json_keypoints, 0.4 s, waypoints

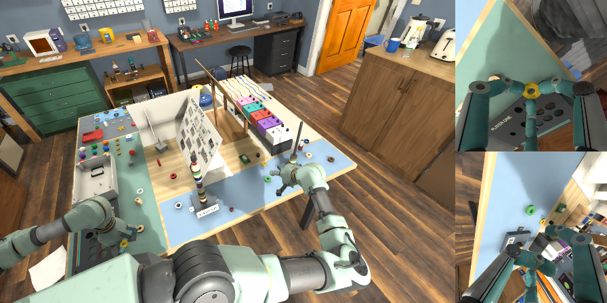R 382 -664 111, 65 -7 -76, 75 -8 65, 51, tips 0 29 102, 31 17 147, -31 18 147. L 405 16 69, 1 0 -100, -97 25 -1, 25, tips 0 21 132, 18 -9 132, -18 -10 132. Base. Camera -76 -236 857, 66 -27 -70, -42 -91 -5
{"right": {"points": [303.6, -655.5, 202.2, 354.9, -661.5, 88.3, 408.1, -667.0, 134.4], "thumb": [0.0, 28.8, 101.9], "index": [30.8, 17.4, 146.8], "middle": [-31.0, 17.8, 146.5]}, "left": {"points": [404.5, 15.8, 188.6, 383.4, 21.9, 68.5, 427.1, 10.4, 68.7], "thumb": [0.0, 21.3, 132.2], "index": [17.9, -9.3, 132.0], "middle": [-17.6, -10.0, 131.8]}, "base": [0.0, 0.0, 0.000]}

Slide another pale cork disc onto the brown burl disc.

{"right": {"points": [294.6, -549.0, 196.3, 346.4, -545.8, 82.4, 399.8, -542.5, 128.8], "thumb": [0.0, 28.7, 101.9], "index": [30.8, 17.4, 147.6], "middle": [-30.6, 17.4, 146.4]}, "left": {"points": [404.1, 98.5, 201.4, 389.4, 103.2, 81.5, 418.7, 95.5, 81.4], "thumb": [0.0, 17.3, 130.1], "index": [11.1, -6.5, 128.0], "middle": [-11.9, -6.0, 128.0]}}
